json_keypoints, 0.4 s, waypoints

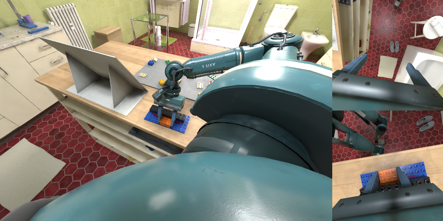R 291 -290 29, -13 36 -92, 94 33 -1, 47. L 610 239 317, 0 0 -100, -26 97 0, 110. Base. Head -48 49. Camera 80 -57 462, 44 -48 -76, -74 -67 0
{"right": {"points": [307.1, -333.6, 140.2, 259.6, -301.2, 29.7, 322.5, -279.4, 29.1]}, "left": {"points": [609.6, 239.4, 436.8, 593.5, 302.2, 316.7, 626.7, 176.5, 316.8]}, "base": [0.0, 0.0, 0.000], "head": [-0.838, 0.861]}

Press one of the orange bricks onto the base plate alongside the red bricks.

{"right": {"points": [306.3, -331.3, 139.5, 253.7, -301.4, 28.3, 329.8, -274.9, 28.6]}, "left": {"points": [610.2, 238.4, 437.3, 594.1, 301.4, 317.3, 627.2, 175.7, 317.3]}, "base": [0.2, 0.0, 0.000]}
